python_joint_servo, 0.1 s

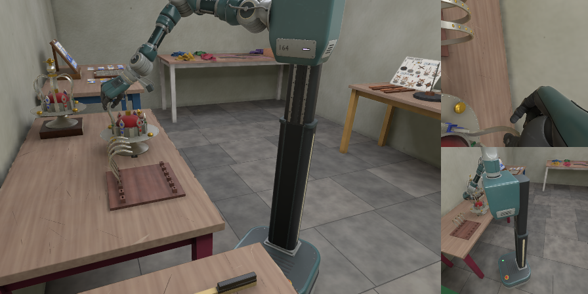R joints 20 102 -69 96 8 -26 67, 350 -662 958, -7 -57 -82, 100 -9 -3, 7, tips 14 31 124, 15 64 125, 7 43 69, -10 40 62, -22 40 56. Torso joints 817. Base. Camera 1093 365 1308, -77 -49 -40, -55 84 3
arm.servo_j([0.343, 1.780, -1.198, 1.681, 0.141, -0.455, 1.170])
arm.gripper.move(0.007)
arm.move_thumb(0.014, 0.031, 0.124)
arm.move_index(0.015, 0.064, 0.125)
arm.move_middle(0.007, 0.043, 0.069)
arm.move_ring(-0.010, 0.040, 0.062)
arm.move_little(-0.022, 0.040, 0.056)
torso.move(0.817)
base.move(0.000, 0.000, 0.000)

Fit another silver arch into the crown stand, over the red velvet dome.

arm.servo_j([0.331, 1.790, -1.128, 1.761, 0.231, -0.549, 1.103])
arm.gripper.move(0.008)
arm.move_thumb(0.015, 0.031, 0.124)
arm.move_middle(0.007, 0.043, 0.071)
arm.move_ring(-0.010, 0.041, 0.064)
arm.move_little(-0.022, 0.040, 0.058)
